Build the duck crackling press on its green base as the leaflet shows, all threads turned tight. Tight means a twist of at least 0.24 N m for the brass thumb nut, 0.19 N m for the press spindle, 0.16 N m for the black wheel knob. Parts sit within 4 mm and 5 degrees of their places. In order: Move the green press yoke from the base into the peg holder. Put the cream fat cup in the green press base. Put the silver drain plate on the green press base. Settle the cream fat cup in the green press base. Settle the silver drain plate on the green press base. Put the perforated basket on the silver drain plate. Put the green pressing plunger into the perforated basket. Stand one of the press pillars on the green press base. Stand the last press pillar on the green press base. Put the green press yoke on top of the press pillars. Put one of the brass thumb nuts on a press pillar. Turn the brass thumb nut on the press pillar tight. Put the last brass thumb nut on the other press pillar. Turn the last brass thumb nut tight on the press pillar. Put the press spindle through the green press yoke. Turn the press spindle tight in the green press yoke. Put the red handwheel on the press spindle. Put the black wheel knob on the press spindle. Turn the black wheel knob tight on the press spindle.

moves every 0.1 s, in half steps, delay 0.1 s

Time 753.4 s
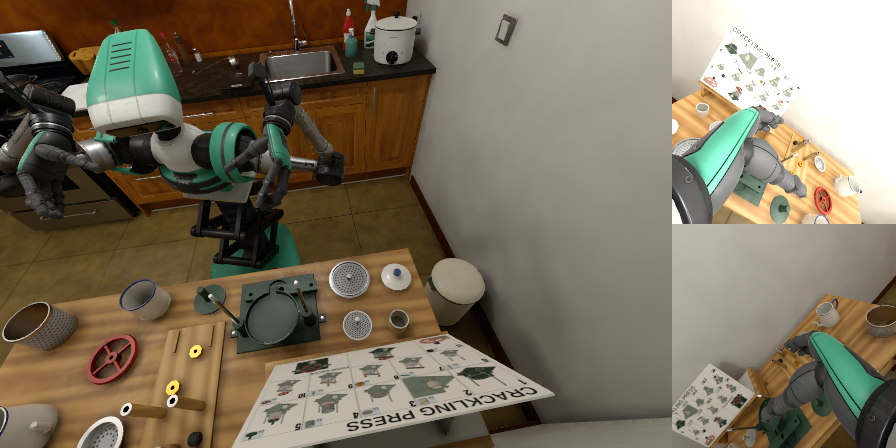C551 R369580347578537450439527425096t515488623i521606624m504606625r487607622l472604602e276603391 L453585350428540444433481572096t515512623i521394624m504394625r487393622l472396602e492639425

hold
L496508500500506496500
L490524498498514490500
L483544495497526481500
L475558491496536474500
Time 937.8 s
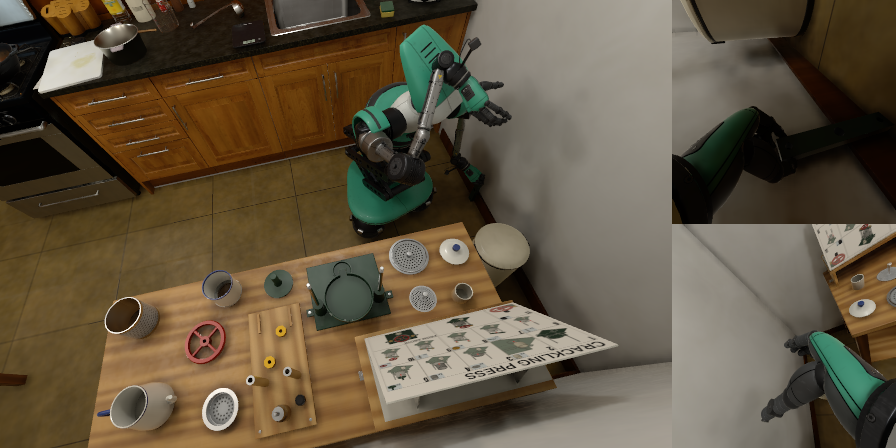C560 R617667448592537510500527404096t515488623i521606624m504606625r487607622l472604602e542699413 L694889540579559516480500598018t516476624i516430625m506457572r490460564l479461558e642776569

Lt501478494i502523493m500500497r500500497l501500498
Li503523493m500500497r500500497l500500498
Lm500500497r500500497l500500498
Lt502477493m500500497l500500498
L499496502m500500497r500499497l500499498
L499494502
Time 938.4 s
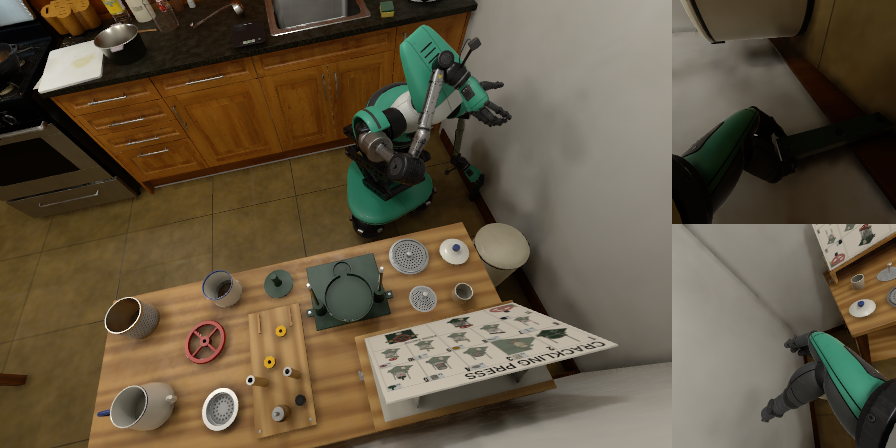C560 R617667448592537510500527404096t515488623i521606624m504606625r487607622l472604602e542699413 L694889540579559516480500598017t515476624i516431625m506457567r490460560l479460554e642776569

L498490499m500499497l500499498
L496486498r499499499
L494480499
L489474499
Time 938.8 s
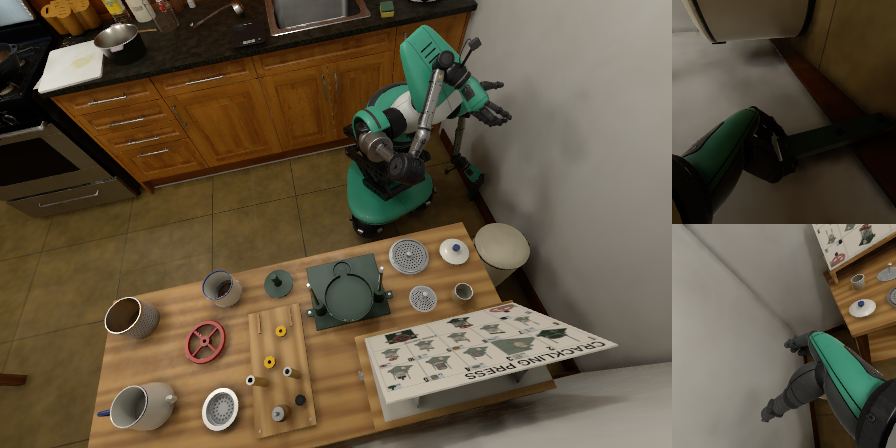C560 R617667448592537510500527404096t515488623i521606624m504606625r487607622l472604602e542699413 L693887540579559516480500598018t516476624i516431625m506456564r490459557l478459552e643775571

L485466494m500499499r500499499l500499499
L479456489499500502500
L476452485500500504500
L473452482499502506500
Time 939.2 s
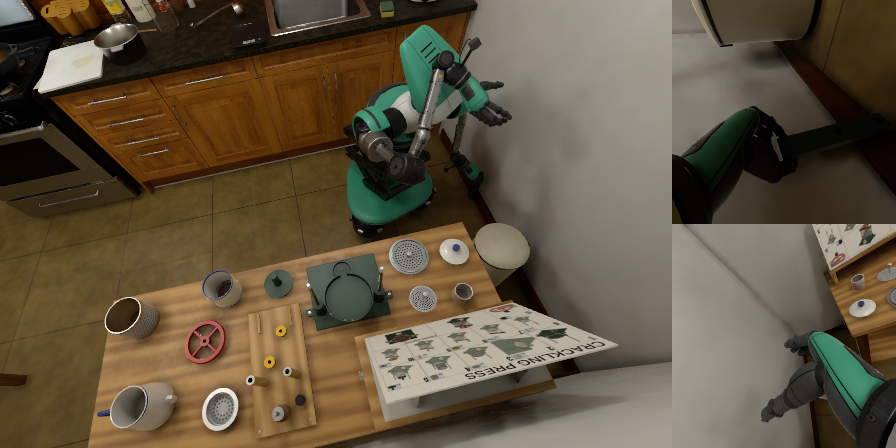C560 R617667448592537510500527404096t515488623i521606624m504606625r487607622l472604602e542699413 L690881539579559516480500598018t516476624i516431625m506455563r490458556l478458551e645769576

L474454480498502508500
L476456481498500508500
L480462483497500505500
L483468485497500505500
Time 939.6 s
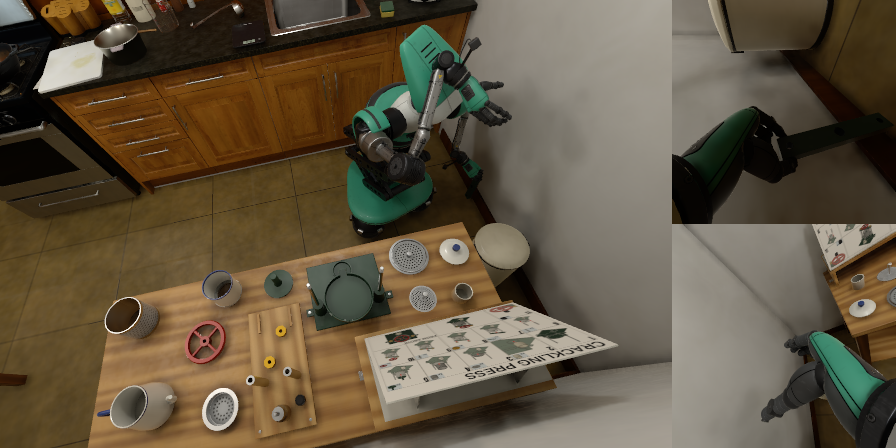C560 R617667448592537510500527404096t515488623i521606624m504606625r487607622l472604602e542699413 L685872535575564515481499598018t516476624i516431625m506455562r490458556l478458551e650760581

L488474489
L490480493498500504500
L492488494
L496492495
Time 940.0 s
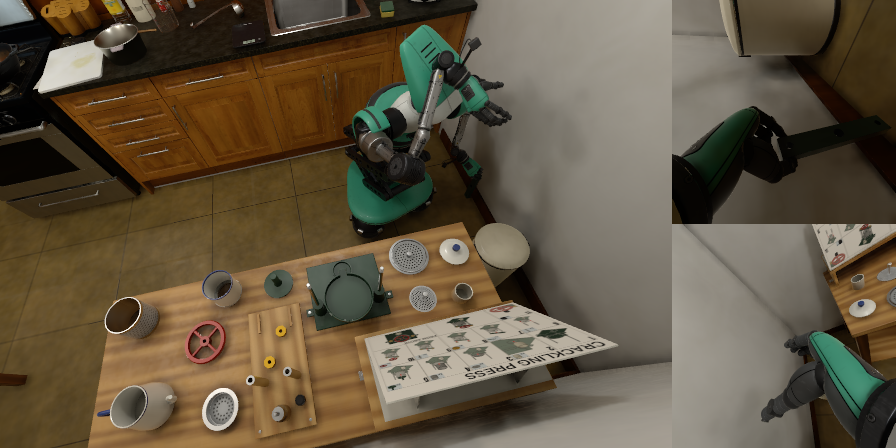C560 R617667448592537510500527404096t515488623i521606624m504606625r487607622l472604602e542699413 L682867532573566514481500598018t516476624i516431625m506455562r490458556l478458551e652756582

hold
hold
hold
hold
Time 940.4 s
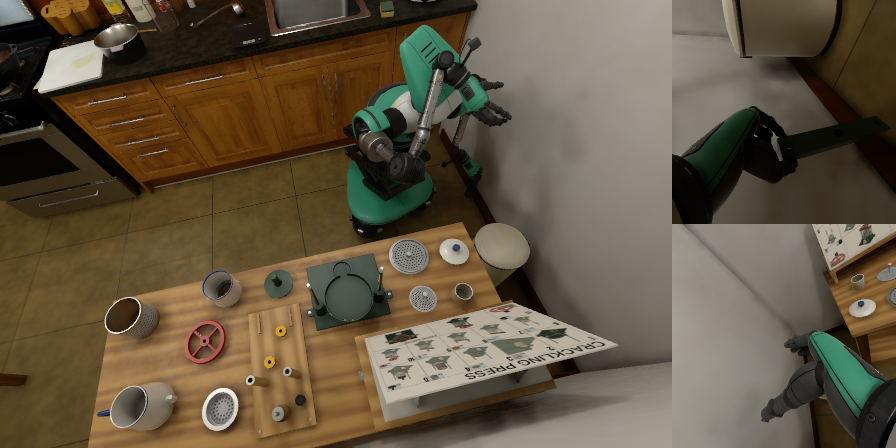C560 R617667448592537510500527404096t515488623i521606624m504606625r487607622l472604602e542699413 L681866532573567514481500598018t516476624i516431625m506455562r490458556l478458551e653755582

R499496502 L498494499
R496488503e495488502 L501488498e499490502
R495478504498500499500e493480505 L502478496e493482505
R495468506e493474510 L502468496e486474511
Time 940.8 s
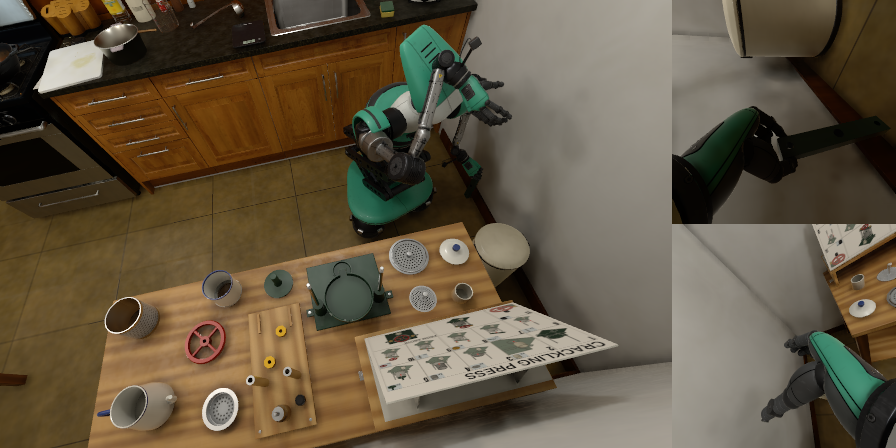C560 R617666448592537510500527404096t515488623i521606624m504606625r487607622l472604602e542698413 L681866532573567514481500598018t516476624i516431625m506455562r490458556l478458551e653754582

R497464505e495472511 L498462499498500499500e479468514
R498456504e493466514 L500456500e479462514
R496448503e492460516 L501448498e481456515
R496444503e495458518 L500442500e485450517
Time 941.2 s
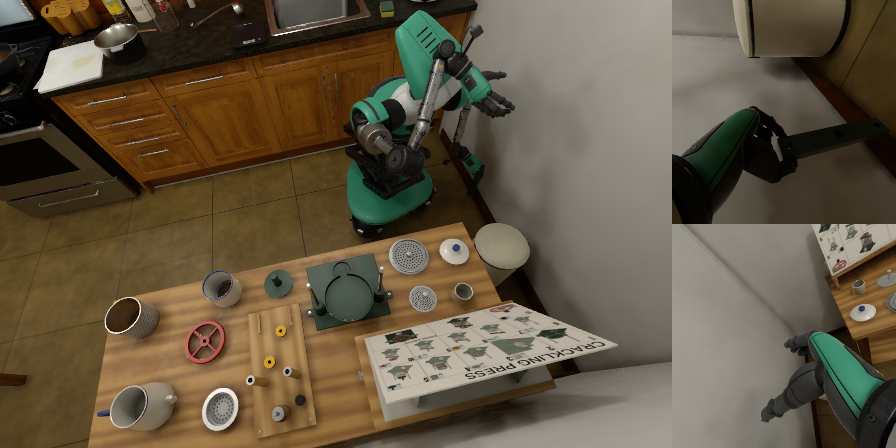C560 R617658449593536510500527404096t515488623i521606624m504606625r487607622l472604602e541691416 L682858531573566513481501598018t516476624i516431625m506455562r490458556l478458551e649748584

R497448501498500499500e494462517 L497444501e485452517
R500454500e491464513 L498450499e483458511
R498454499e488462514 L500452500e483460511
R498456499e488462514 L498456499e484462510
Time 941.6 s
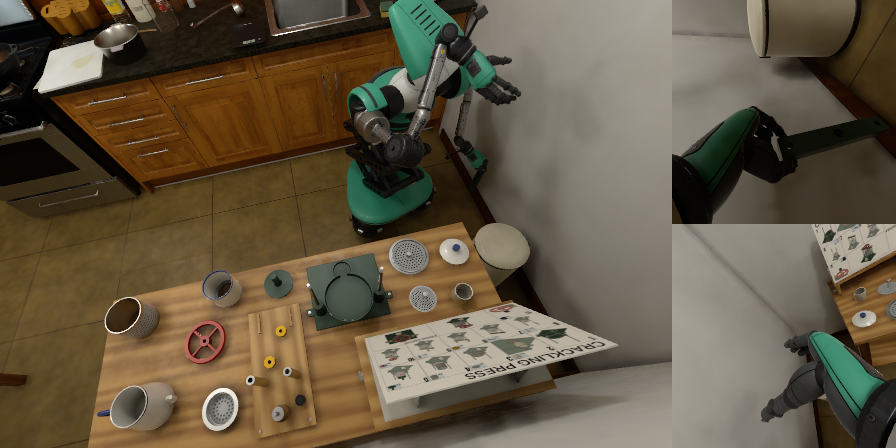C560 R616647449593536510500526403096t515488623i521606624m504606625r487607622l472604602e539683419 L682847531573567514481501598018t516476624i516431625m506455562r490458556l478458551e646738588

R498458499e491464513 L500456500e485462508
R500458500e490464515 L498454499e485460508
R500454500e490460515 L500452500e484458510
R498456499e488462514 L497454501e485460508
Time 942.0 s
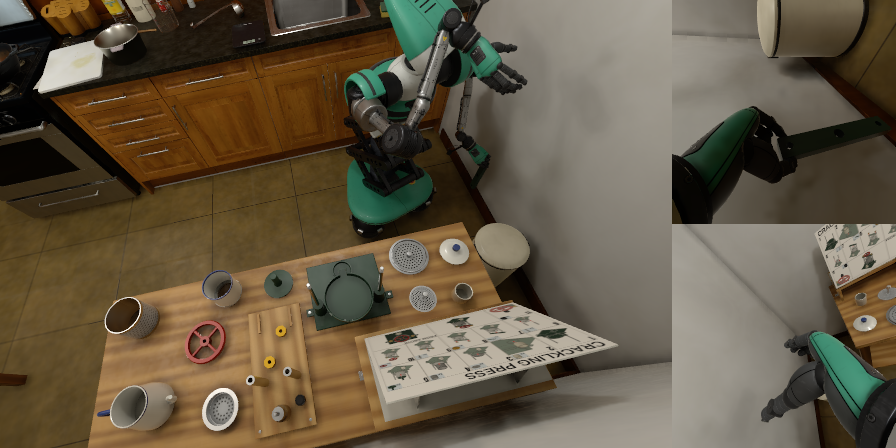C560 R616638449593536510500526403096t515488623i521606624m504606625r487607622l472604602e537675422 L682838531573567514481501598018t516476624i516431625m506455562r490458556l478458551e643730589

R498456499e490462515 L497454501e487460507
R498458499e490462515 L498456499e486460506
R498458499e490462515 L499454502e486460506
R498456499e492460516 L499452502t502478494r500499500e487458507
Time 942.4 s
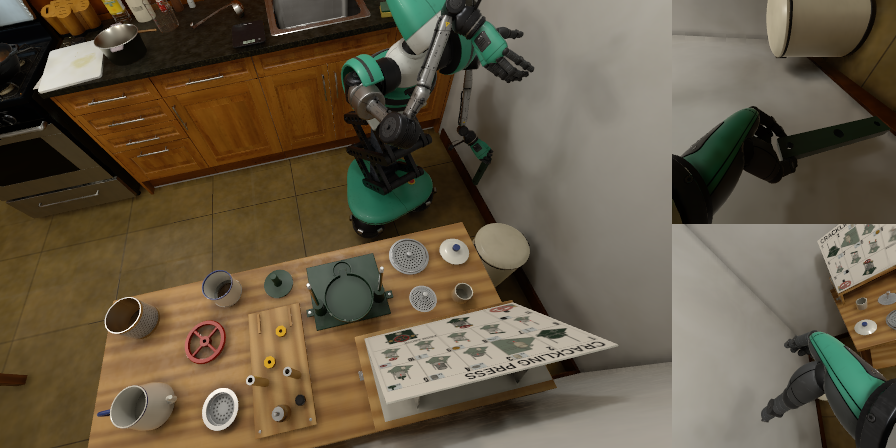C560 R616628449593536510500526403096t515488623i521606624m504606625r487607622l472604602e535667425 L682829531573567514481501598018t516476624i516431625m506455562r490458556l478458551e640722591

R500454500e494460515 L497450501e488458510
R500458500e494462515 L497456501e489462508
R499462497e495466513 L499460502e488464505
R499460497e495464513 L500458500e490462506
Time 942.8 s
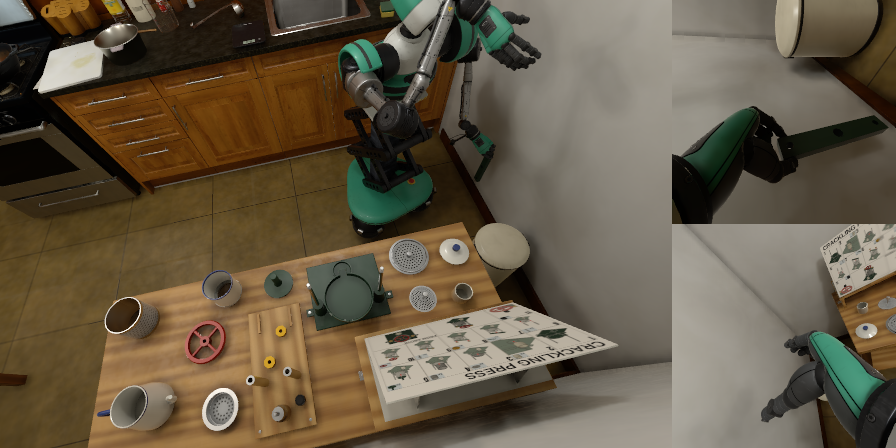C560 R617619449593536510500526403096t515488623i521606624m504606625r487607622l472604602e533659428 L682819531573567514481501598018t517476624i516431625m506455562r490457556l478458551e637714593

R498460499502500501500e495466513 L498458499e490462506
R498460499e497466514 L499458502e490462506
R500460500e497466514 L499458502e490462506
R501460498e498466513 L500458500e490462506
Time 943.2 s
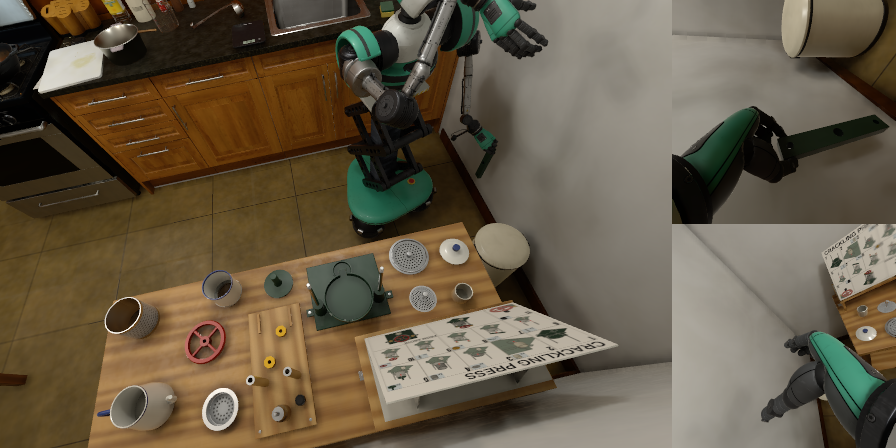C560 R617611449593537510500527404096t515488623i521606624m504606625r487607622l472604602e533652431 L682811531573567514481501598018t517476624i516431625m506455562r490457556l478458551e635706593

R499464497e498468513 L498460499e491464504
R498462499e498468513 L497458501e491464504
R500460500e500468513 L497458501502500501500e490462506
R500460500e502468514 L499456502e490462506
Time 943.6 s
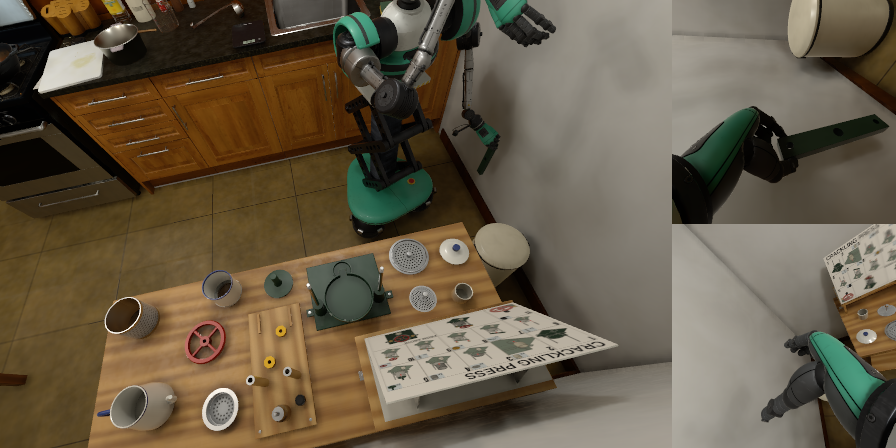C560 R617603448593537510500527404096t515488623i521606624m504606625r487607622l472604602e532646433 L681803531573567514481501598018t517476624i516431625m506455562r490457556l478458551e633699594

R501462498e503472515 L499458502e488462505
R499466497e503474515 L499462502e487466500
R499474497e503480513 L497470501e486472497
R499482497e505490512 L497480501e487480498
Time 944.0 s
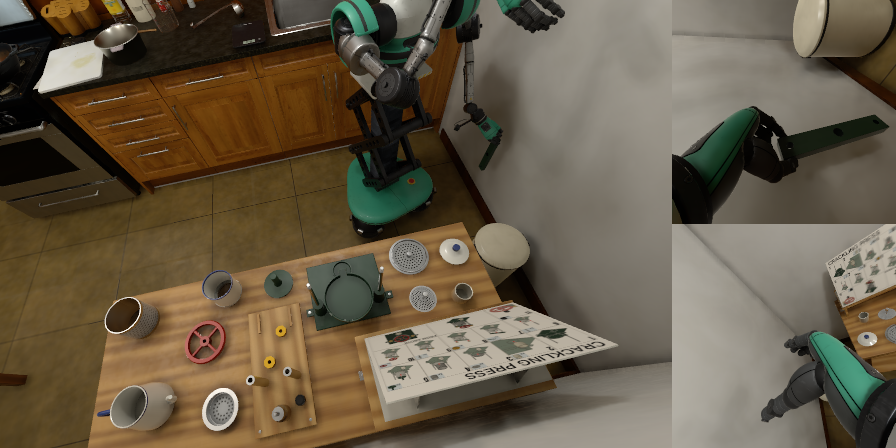C560 R617595448593537510500527404096t515488623i521606624m504606625r487607622l472604602e533640436 L681795532573567514481500598018t517476624i516431625m506455562r490457556l478458551e630691595

R501490498502500501500e511500510 L499488502e491492500
Re511502505
R500500500
hold
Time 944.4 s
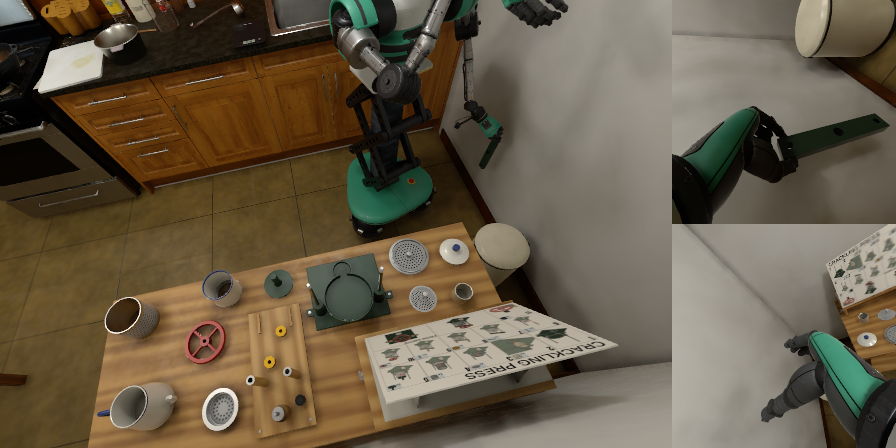C560 R617593448592537511500528404096t515488623i521606624m504606625r487607622l472604602e534639438 L681793532573567514480500598018t517476624i516431625m506455562r490457556l478458551e628689595

Lt500477494
L498496499
B500499500
B499495500
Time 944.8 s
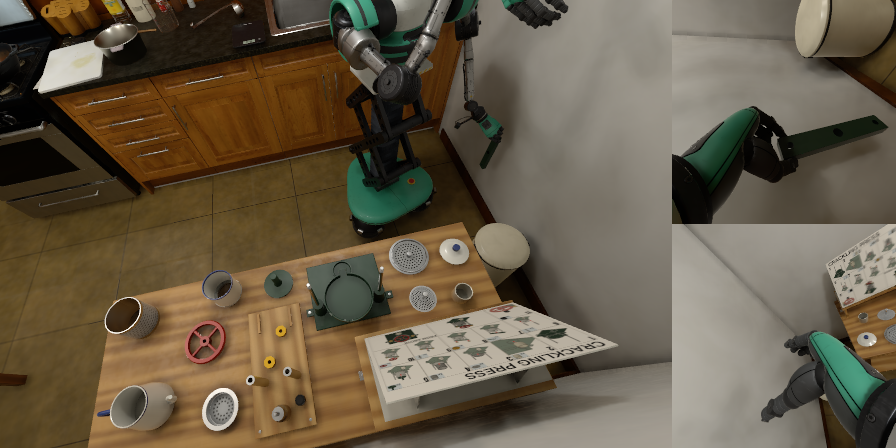C560 R617593448592537511500527404096t515488623i521606624m504606625r487607622l472604602e534639438 L681793532573567514481500598018t517476624i516431625m506455562r490457556l478458551e629689595

B499489500
B498484500
B498478500
B497472500
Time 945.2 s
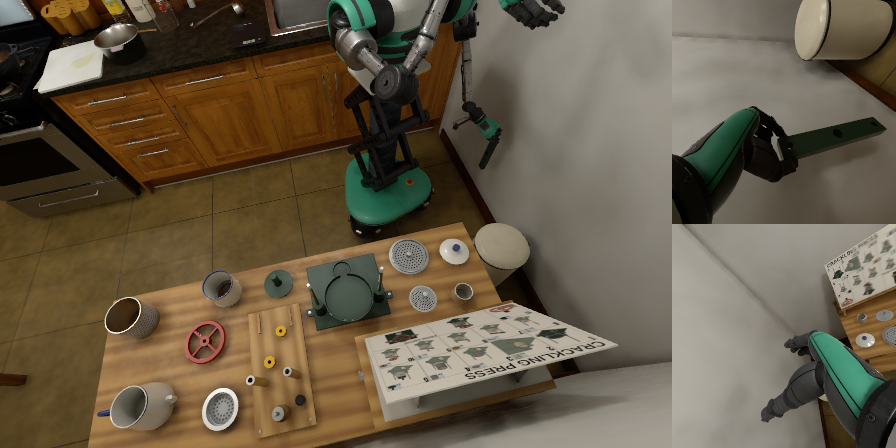C560 R614593447592537510500527404096t515488623i521606624m504606625r487607622l472604602e531639437 L678793530573567514481500598018t517476624i516431625m506455562r490457556l478458551e625689593

B497467500
B496463501
B496458501
B495453500
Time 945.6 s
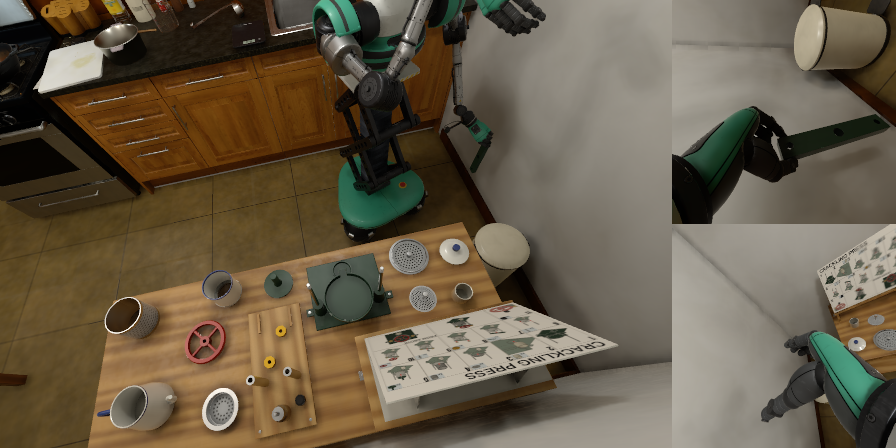C560 R602593441592537511500527404096t515488623i521606624m504606625r487607622l472604602e518639431 L666793525573567514481500598018t517476624i516431625m506455562r490457556l478458551e613689588

B495449500
B494446500
B494443501
B494441501
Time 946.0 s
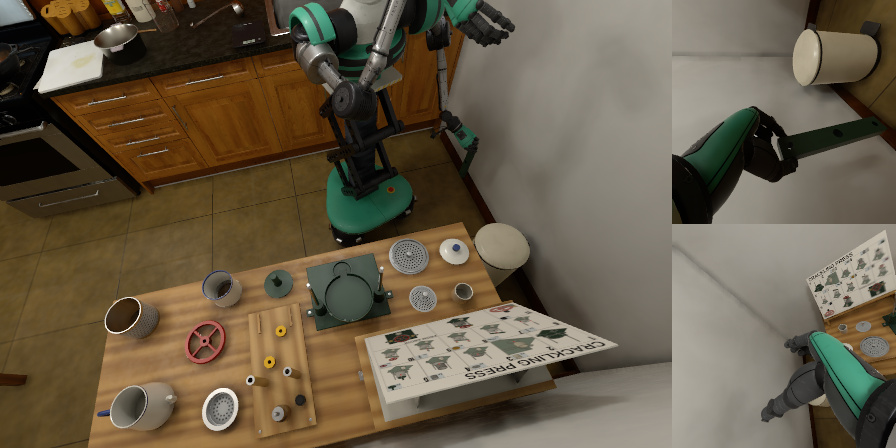C560 R583593433592537511500527404096t515488623i521606624m504606625r487607622l472604602e499639423 L646793517573567514480500598018t517476624i516431625m506455562r490457556l478458551e593689580

B494439500
B493437500
B493435501
B494435501
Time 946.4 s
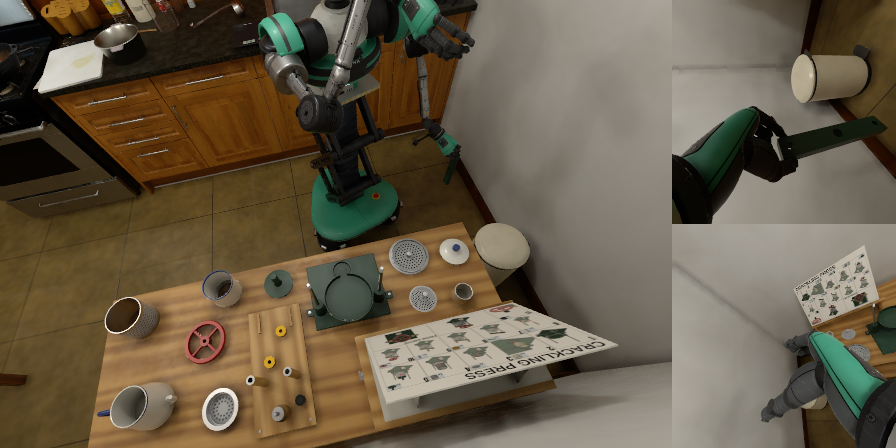C560 R560593423592537511500527404096t515488623i521606624m504606625r487607622l472604602e476639413 L623793507573567514480500598018t517476624i516431625m506455562r490457556l478458551e570689570

B494436500
B493437500
B493438500
B494439501
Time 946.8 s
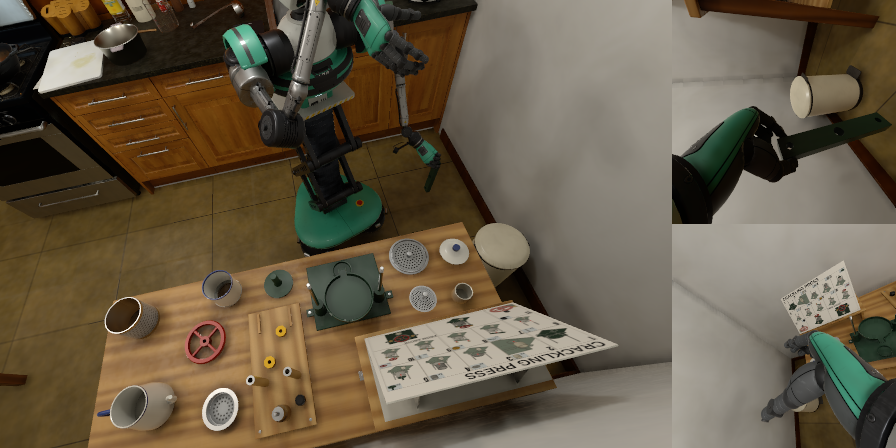C560 R534593412592537511500528404096t515488623i521606624m504606625r487607622l472604602e452639402 L598793496573567515480500598018t517476624i516431625m506455562r490457556l478458551e545689560

B494441501
B494444500
B494447500
B495451500
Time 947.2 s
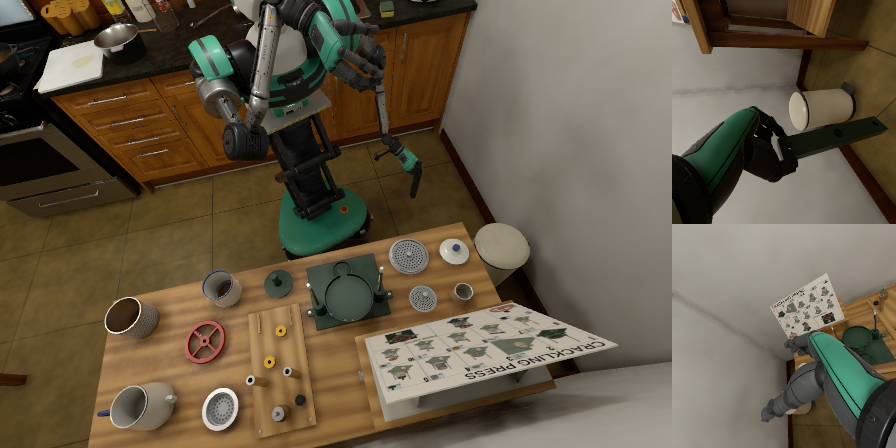C560 R512593402592537511501528404096t515488623i521606624m504606625r487607622l472604602e429639393 L575792487573567515480500598018t517476624i516431625m506455562r490457556l478458551e522689550

B495455501
B496459500
B496464500
B497469500
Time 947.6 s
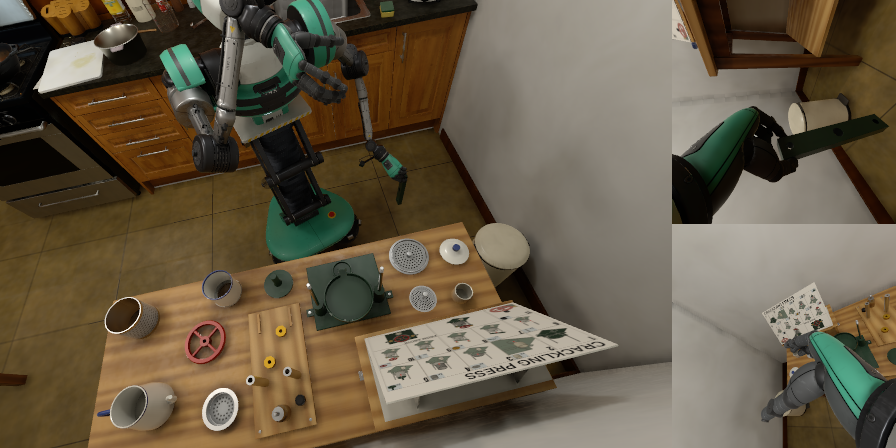C560 R494593395592537511501527404096t515488623i521606624m504606625r487607622l472604602e411639385 L558792479573567515480500598018t517476624i516431625m506455562r490457556l478458551e505689542

B498474501
B498480500
B498486500
B499491500
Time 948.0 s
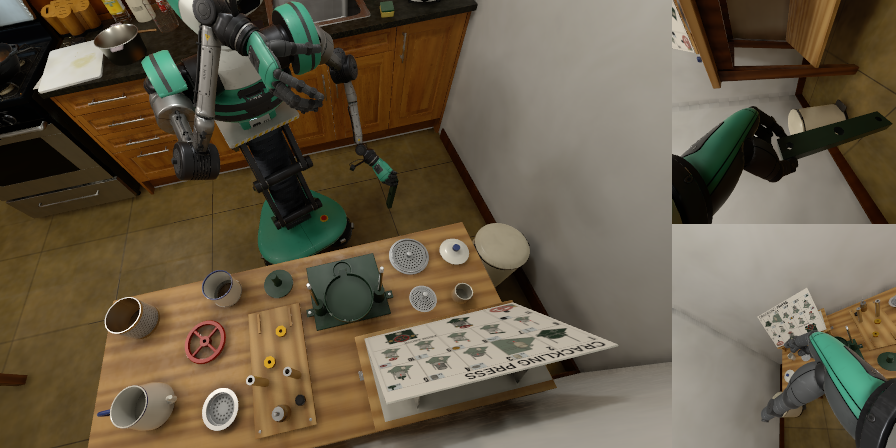C560 R484593390592537511501528404096t515488623i521606624m504606625r487607622l472604602e401639380 L547792475573567515480500598018t517476624i516431625m506455562r490457556l478458551e494689538

hold
hold
hold
hold
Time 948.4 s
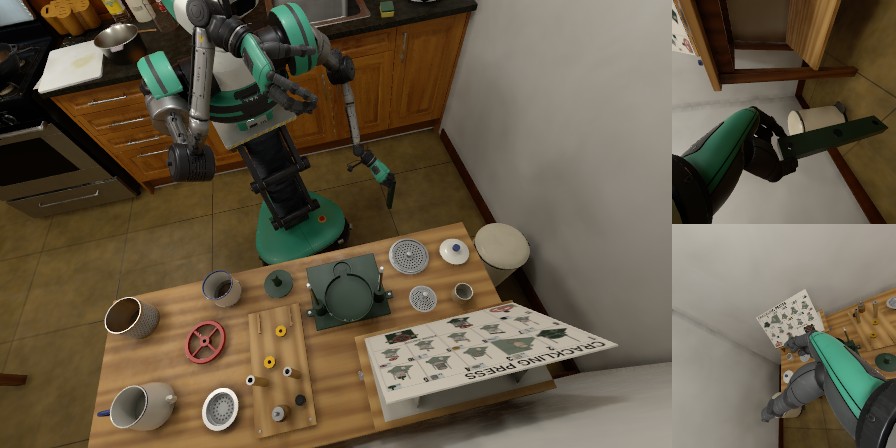C560 R482593390592537511501527404096t515488623i521606624m504606625r487607622l472604602e399639379 L545792474573567515480500598018t517476624i516431625m506455562r490457556l478458551e492689537

hold
R486518484498498499500e465508484 L500482482499500502500
R478540464496494500500e426518469 L506466462498500504500
R464562443493492501500e398540466 L513448444500500504500
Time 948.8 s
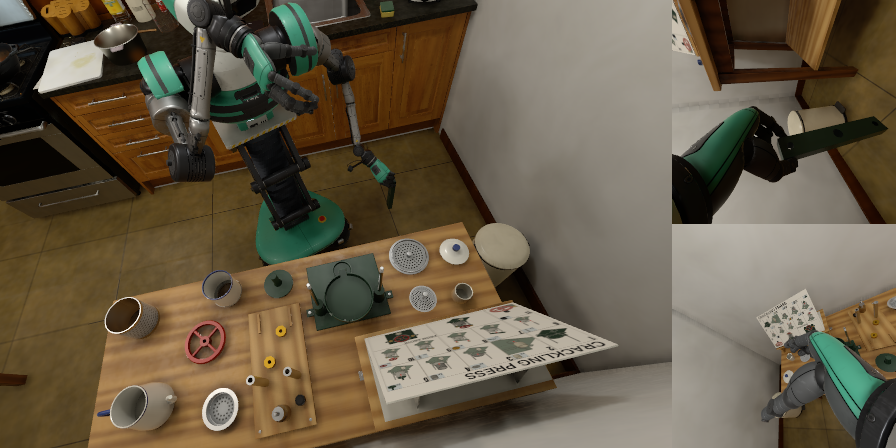C560 R481594389592537511501527404096t515488623i521606624m504606625r487607622l472604602e397640378 L545792473572567515480500598018t516476624i516431625m506455562r490457556l478458551e492689537

R451574430493490501500e396566478 L516440434499500506500
R446580425491488500500e394580493 L520434427499502506500
R447582423491488500500e402588508 L520436427499502506500
R448582426491488500500e406582521 L521434428499500506500
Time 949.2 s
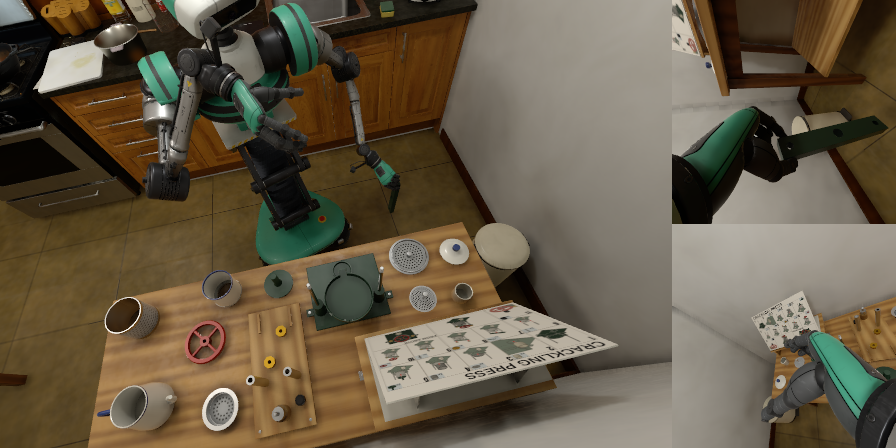C560 R473609376591538516508522403096t515488623i521606624m504606625r487607622l472604602e375652374 L549781460570570514480500598018t517476624i516431625m506455562r490457556l478458551e498686536

R448582426491490500500 L519434429498500508500
R448580426491490500500 L517432432498500508500
R447582423491490500500 L511432434498500508500
R447582423491490500500 L507430438497500505500
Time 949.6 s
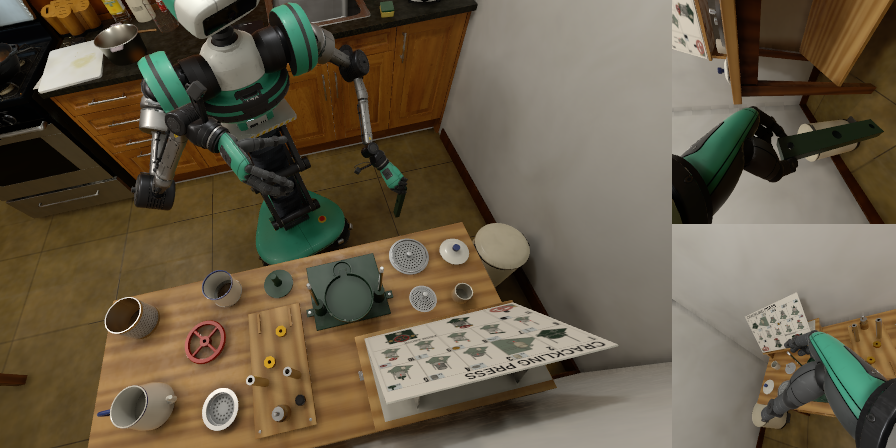C560 R462626360590539521516515402096t515488623i521606624m504606625r487607622l472604602e356667380 L552768445566574513480500598018t517476624i516431625m506455562r490457556l478458551e506682532

R449580424491490500500 L503426441497500505500
R449580424491488500500 L498424447498500508500
R447580423491490500500 L492420451498500508500
R447580423489490499500 L484418456498500508500
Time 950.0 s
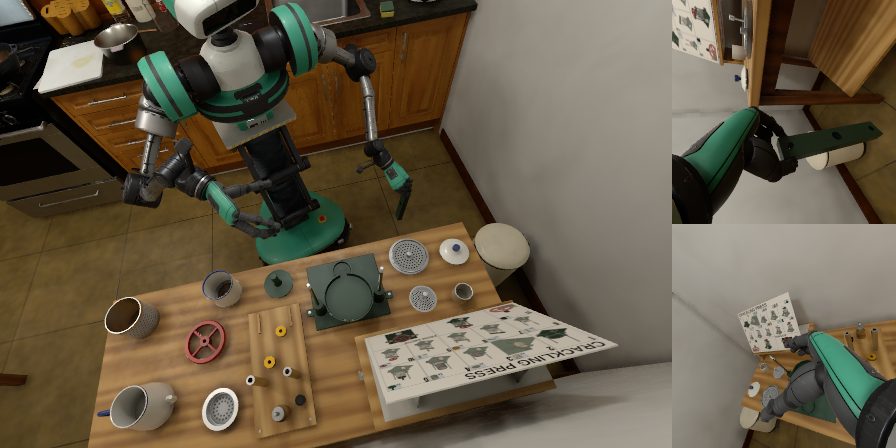C560 R451644344588540525524509403096t515488623i521606624m504606625r487607622l472604602e341673387 L553753433562577512480500598018t516476624i516431625m506455562r490457556l478458551e512679528

R448578426489490499500 L481416459497500510500e528474485
R453570433491492500500 L476412463497500510500
R463558445493494501500 L473412466500500509500
R473542461496494500500 L472412468500500509500
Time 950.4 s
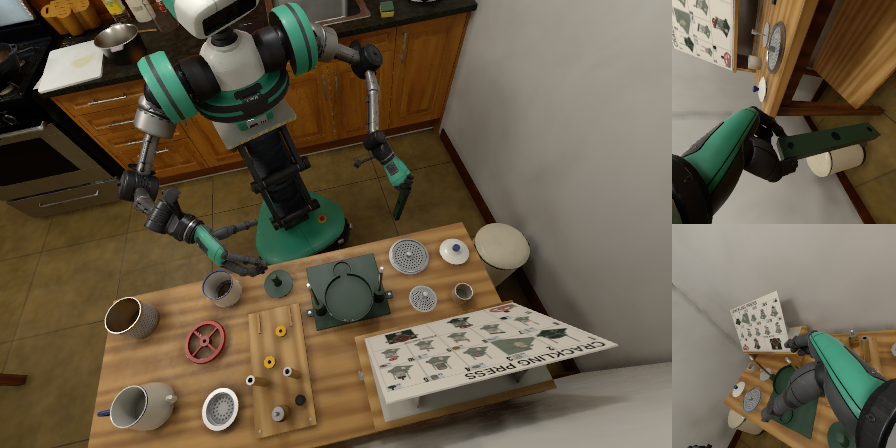C560 R441660329586541529531503405096t515488623i521606624m504606625r487607622l472604602e335676392 L549736424557581511480500598018t516476624i516431625m506455562r490457556l478458551e518674525

R481530475497496501500 L472410468497500510500
R489516487 L472410468497500510500
L471412469497500510500
L469414468498500508500
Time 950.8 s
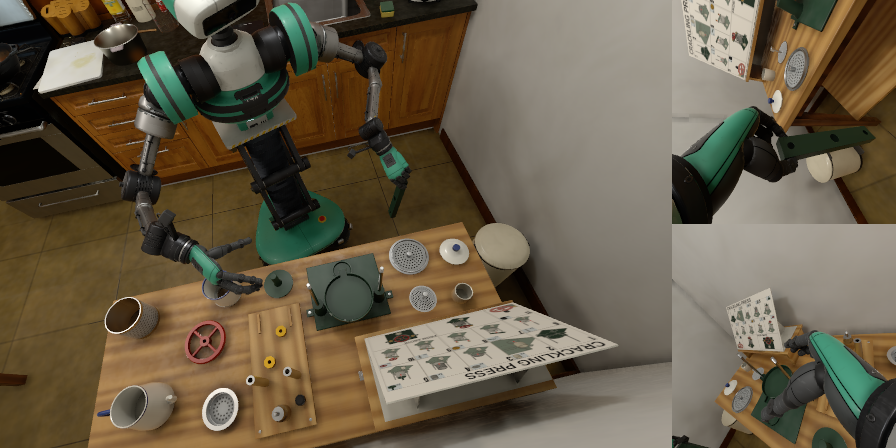C560 R436667323585542531534500406096t515488623i521606624m504606625r487607622l472604602e336677393 L542718417552585510480500598018t516476624i516431625m506455562r490457556l478458551e521672521

L465416467498500508500
R500498500 L460422464498500508500
L455430466498500508500
L447438464498500508500
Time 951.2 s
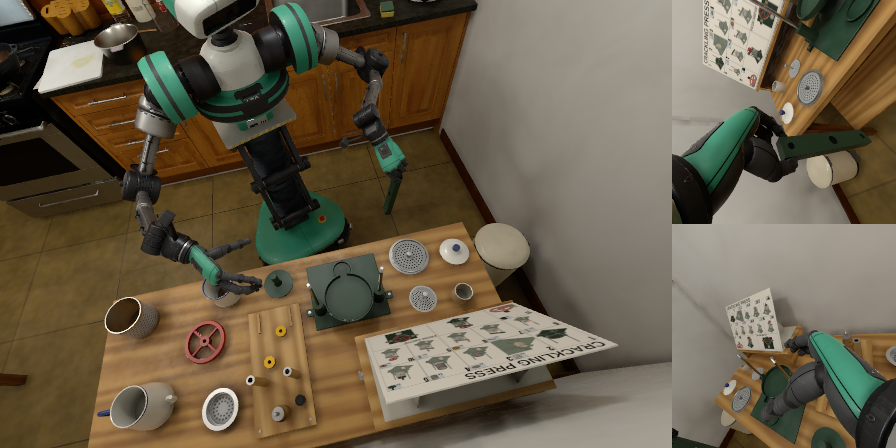C560 R436667323585542531534500406096t515488623i521606624m504606625r487607622l472604602e336677393 L535702410547588509481500598018t516476624i516431625m506455562r490457556l478458551e522673512

L442444464499500506500
L435454464499500506500
L429460463
L423468463500500504500
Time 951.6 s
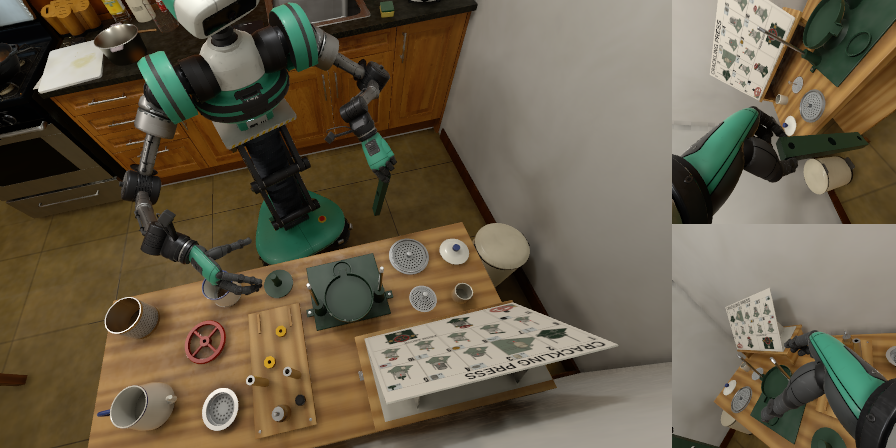C560 R436667323585542531534500406096t515488623i521606624m504606625r487607622l472604602e336677393 L523691403542590508481500598018t516476624i516431625m506455562r490457556l478458551e521677499

L419472461500500504500
L415476461497498505500
L415476461497498505500
L415478461
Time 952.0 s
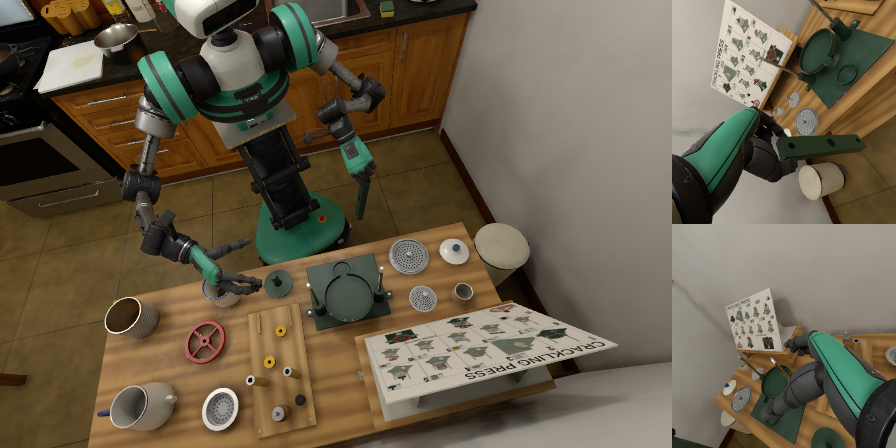C560 R436667323585542531533500406096t515488623i521606624m504606625r487607622l472604602e336677393 L506685395539592508480500598018t516476624i516431625m506455562r490457556l478458551e516681482

L415478461500500504500
L412478462
L414478462498500504500e460490428
L419480465498500504500
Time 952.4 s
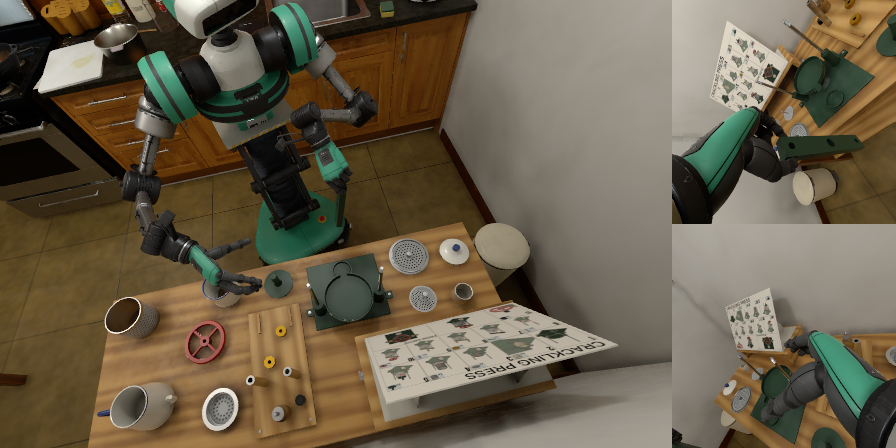C560 R436667323585542530533500406096t515488623i521606624m504606625r487607622l472604602e336677393 L488682387537593508480500598018t516476624i516431625m506455562r490457556l478458551e507681466

L429480468497500505500
L439482473e472480454
L450486479e488470462
L462488483499502502500e495472470
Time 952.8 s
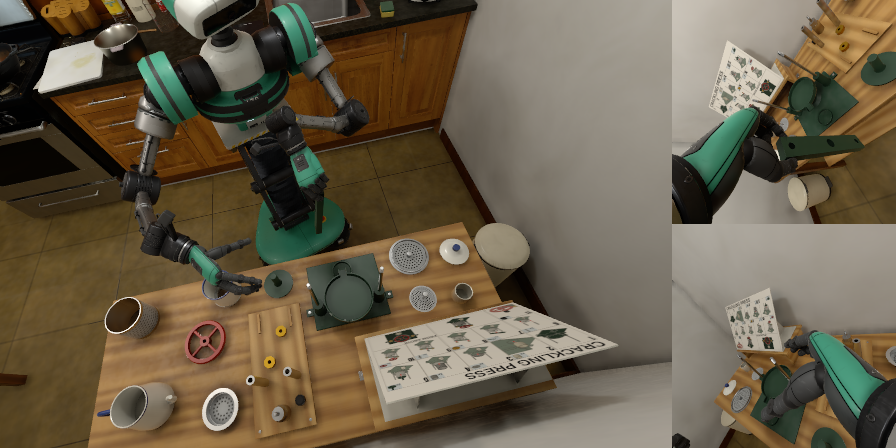C560 R436667323585542531534500406096t515488623i521606624m504606625r487607622l472604602e336677393 L473678380535594507480500598018t516476624i516431625m506455562r490457556l478458551e500678454

L472490488e498480479
L483494494501500503500e502484487
L490496497e504486493
L496496498499500502500e504492497
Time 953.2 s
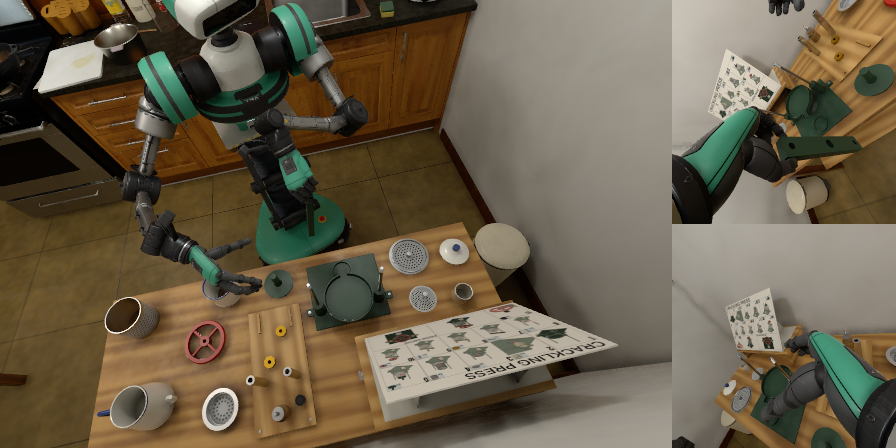C560 R436667323585542531534501406096t515488623i521606624m504606625r487607622l472604602e336677393 L467677377534594507480500598018t516476624i516431625m506455562r490457556l478458551e499673449

hold
hold
hold
hold
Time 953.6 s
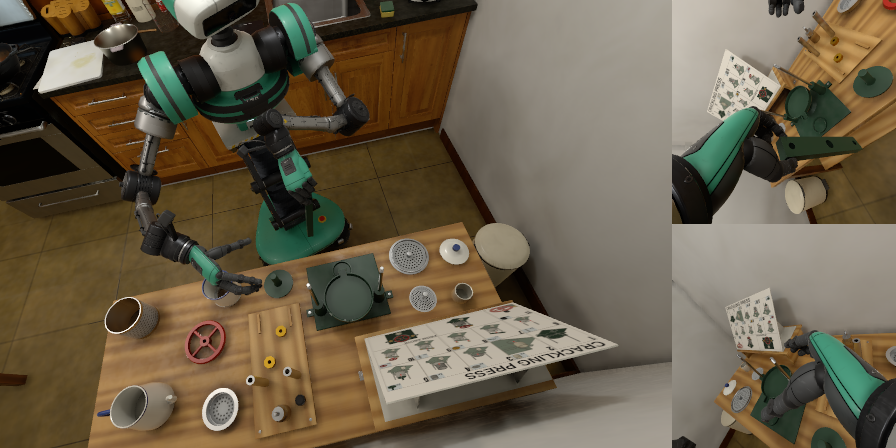C560 R436667323585542531534500406096t515488623i521606624m504606625r487607622l472604602e336677393 L466677377533594507480500598018t516476624i516431625m506455562r490457556l478458551e499672449

L499496502
R499498502
L499494502
hold
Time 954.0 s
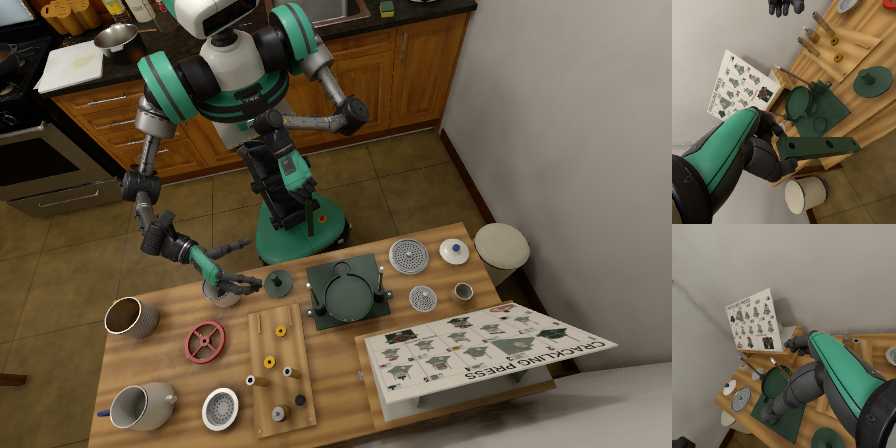C560 R436667323585542531534500406096t515488623i521606624m504606625r487607622l472604602e336677393 L466677377533594507480500598018t516476624i516431625m506455562r490457556l478458551e499672449

hold
hold
B502498500
B506494500
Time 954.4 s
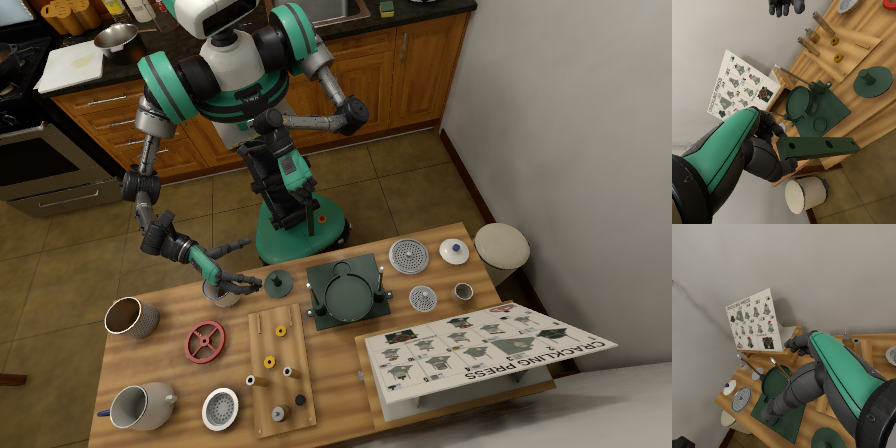C560 R436667323585542531534500406096t515488623i521606624m504606625r487607622l472604602e335677393 L466676377533594507480500598018t516476624i516431625m506455562r490457556l478458551e499672449

L498498499 B513487500
Lt502477493i502522493 B520480500
B527474500
B532470500
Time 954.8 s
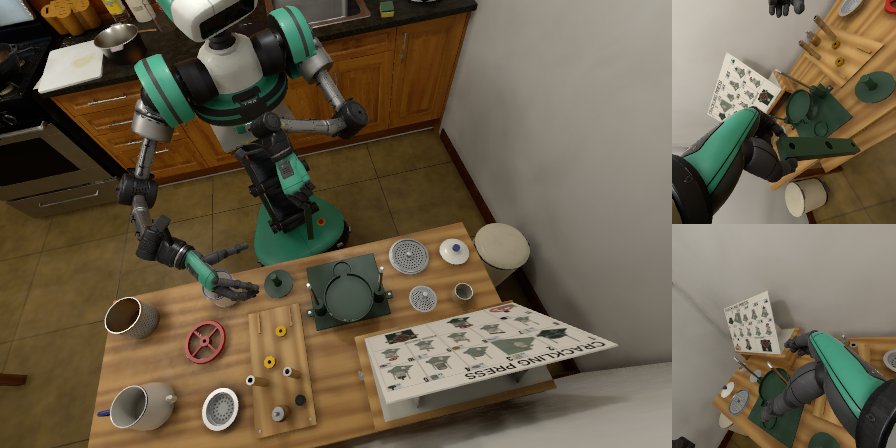C560 R435666318585543530533500406096t515488623i521606624m504606625r487607622l472604602e334677386 L464676372533594506480500598018t516476624i516431625m506455562r490457556l478458551e498672442

B536466500
B539463500
B540461500
B540461500
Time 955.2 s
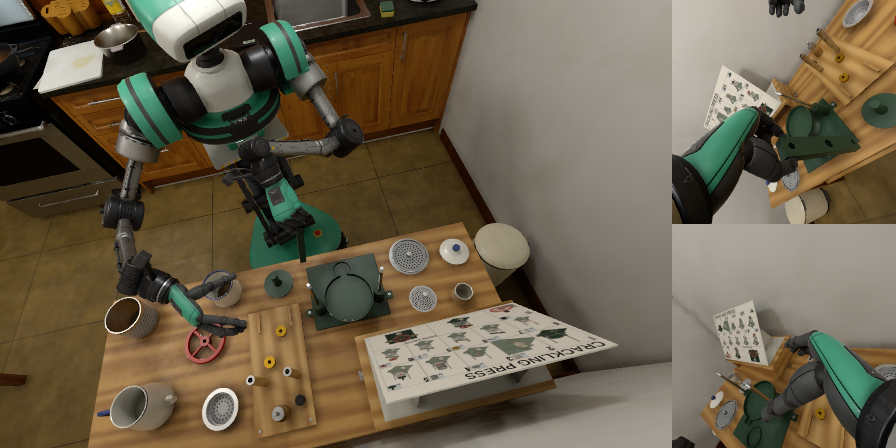C560 R430667297585542530533500406096t515488623i521606624m504606625r487607622l472604602e329677367 L460677351533594507480500598018t516476624i515431625m506455562r490457556l478458551e493672423

B538463500
B535466500
B531470500
B526476500
